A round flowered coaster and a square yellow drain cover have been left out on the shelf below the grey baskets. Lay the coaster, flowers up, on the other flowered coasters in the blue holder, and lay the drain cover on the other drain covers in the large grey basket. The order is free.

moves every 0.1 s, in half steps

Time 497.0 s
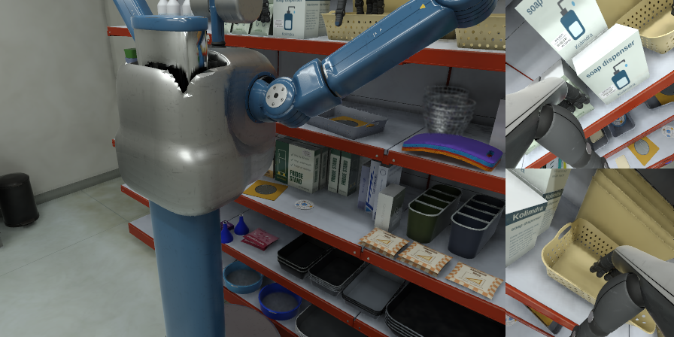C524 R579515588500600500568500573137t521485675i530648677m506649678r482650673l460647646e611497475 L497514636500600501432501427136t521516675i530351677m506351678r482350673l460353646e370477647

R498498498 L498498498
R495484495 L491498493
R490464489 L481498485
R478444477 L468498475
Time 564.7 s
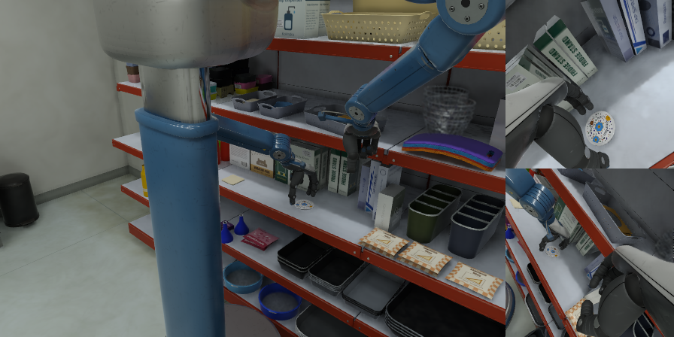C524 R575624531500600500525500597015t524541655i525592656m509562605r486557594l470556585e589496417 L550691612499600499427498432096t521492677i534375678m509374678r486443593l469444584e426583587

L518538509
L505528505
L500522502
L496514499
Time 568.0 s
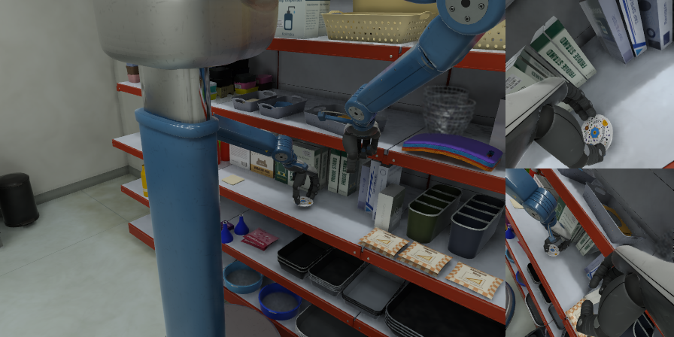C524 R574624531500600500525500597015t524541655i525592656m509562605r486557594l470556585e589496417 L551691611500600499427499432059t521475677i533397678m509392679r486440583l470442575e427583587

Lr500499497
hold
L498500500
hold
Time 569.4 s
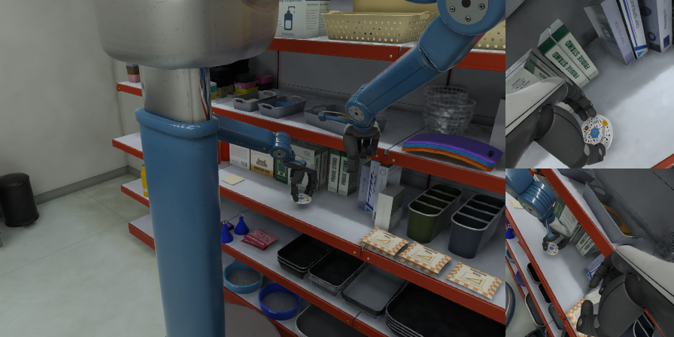C524 R575624531500600500525500597015t524541655i525592656m509562605r486557594l470556585e589496417 L548686610500600500428500430059t521475677i534397678m508392678r485439580l469441572e423583585

L440430467503494495500
L431418463505494495500e415484451
L427414463505492495500e414478447
L428412469508492497500e414476457
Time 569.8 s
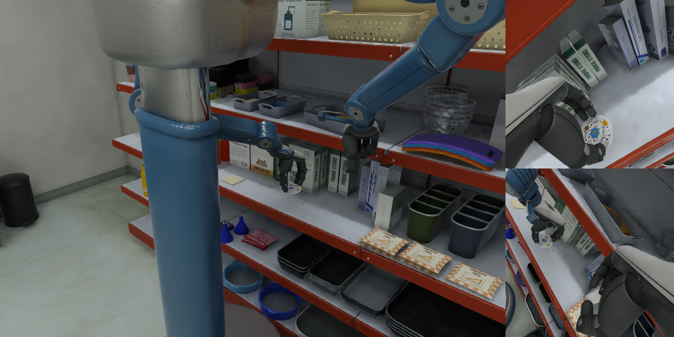C524 R574624531500600500525500597015t524541655i525592656m509562605r486557594l470556585e589496417 L535670602504600504432506427059t521475677i534397678m508392678r485439580l469441572e405580576

L429408477507492495500e414478496
L431406489509494494500e415478516
L431404499511494492500e416474520
L433402509513494492500e422470507
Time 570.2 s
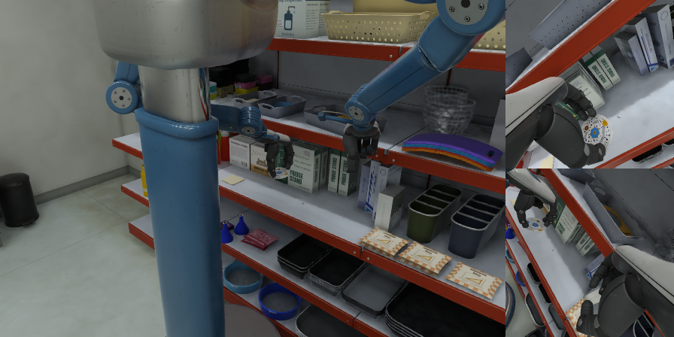C524 R575624531500600500525500597015t524541655i525592656m509562605r486557594l470556585e589496417 L524653600509599510435513425059t521475677i534397678m508392678r485439580l469441572e387574577

L436400516513494492500
L441400526515494490500
L445402533516494489500
L448404541516494489500
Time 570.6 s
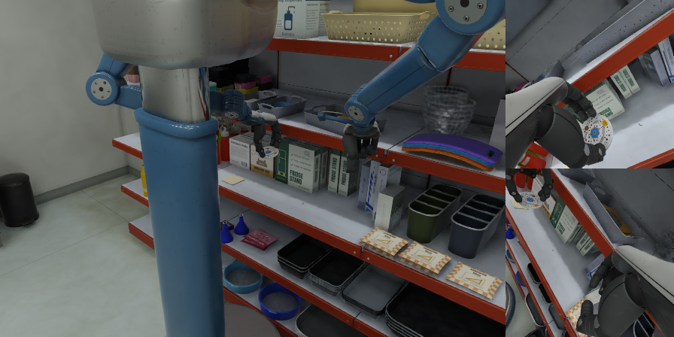C524 R574624531500600500525500597015t524541655i525592656m509562605r486557594l470556585e589496417 L511630606516596521440527425059t521475677i534397678m508392678r485439580l469441572e372567578

L448404545516494489500
L449404547518494487500
L451404548518494487500
L453406548518494487500
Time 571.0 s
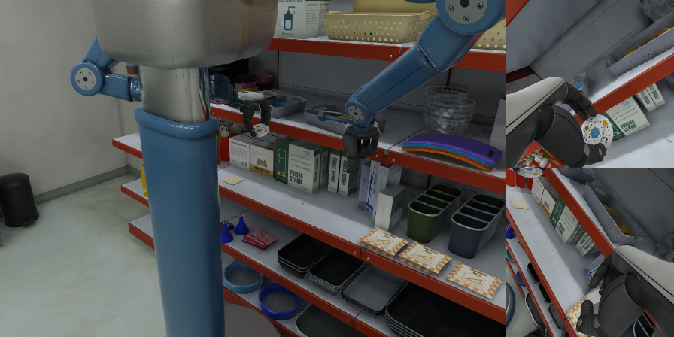C524 R574624531500600500525500597015t524541655i525592656m509562605r486557594l470556585e589496417 L502611616524592532446540426059t521475677i534397678m508392678r485439580l469441572e359560581

L458406553516494489500e454466514
L467406560515494490500
L481410570513494492500
L505422580
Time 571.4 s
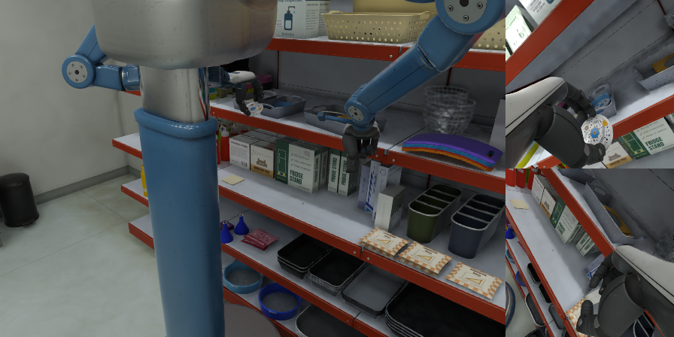C524 R574624531500600500525500597015t524541655i525592656m509562605r486557594l470556585e589496417 L497592628528587541451550429059t521475677i534397678m508392678r485439580l469441572e351554586

L527436591502496500500
L548454596496498503500
L558468596493498505500
L557486592491500508500
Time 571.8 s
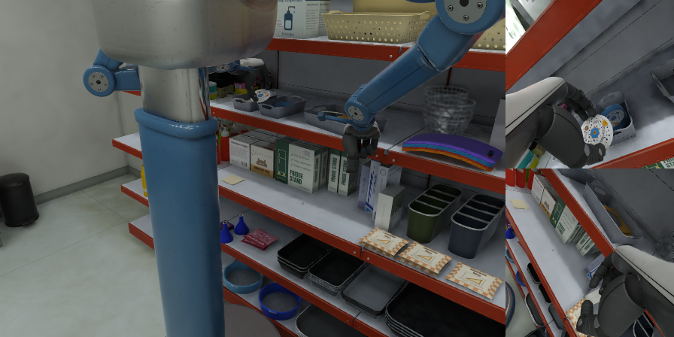C524 R574624531500600500525500597015t524541655i525592656m509562605r486557594l470556585e589496417 L506584647525589538451546426059t521475677i534397678m508392678r485439580l469441572e361562599

L551496587489500508500e579540572
L539506581489500508500e567528566
L532510574489500506500e557520562
L523512557491500506500e543512552
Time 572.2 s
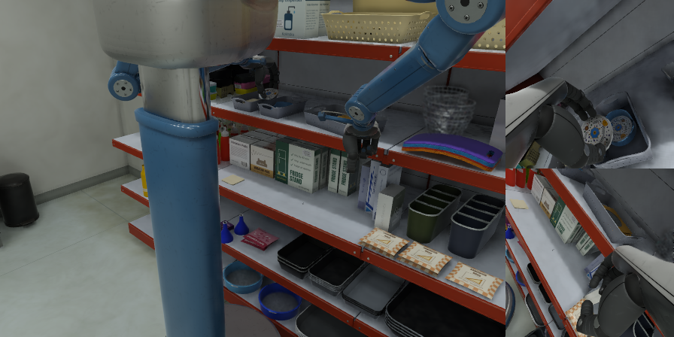C524 R575624531500600500525500597015t524541655i525592656m509562605r486557594l470556585e589496417 L515586663520593530448536423059t521475677i534397678m508392678r485439580l469441572e375569613

L515508542494500503500e532508537
L505504521e517504518
L499500508500500500500e507502505
Le502500500
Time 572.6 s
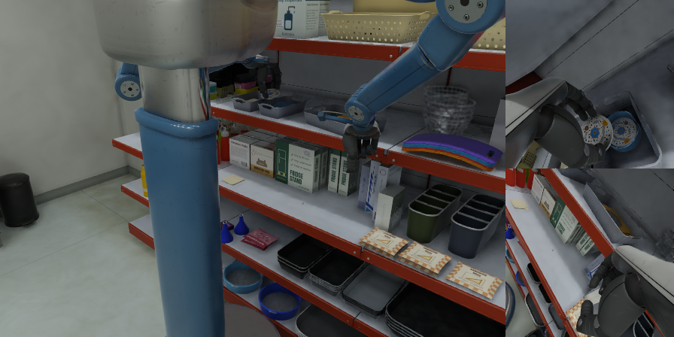C524 R574624531500600500525500597015t524541655i525592656m509562605r486557594l470556585e589495417 L516587667519594528447534422059t521475677i534397678m508392678r485439580l469441572e379570618

hold
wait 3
L496500501
hold
hold
